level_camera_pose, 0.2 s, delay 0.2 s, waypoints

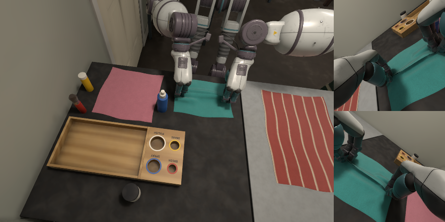R 87 600 442, 1 100 -2, -6 -2 -100, 0, tips 19 49 153, 28 62 154, 5 60 154. L 275 600 418, 1 100 -1, 16 1 99, 0, tips 22 -57 152, 29 -75 154, 6 -68 153. Base. Camera 625, 3 87 49, 100 -4 0
R522650360501600498494498400000t500500500i500500500m500500500 L569650354501600499516501599000t500500500i500500500m500500500 B500500500

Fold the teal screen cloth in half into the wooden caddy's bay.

R521639360t506528489i501481491m501492496 L570638354t503478490i500514494m500506497
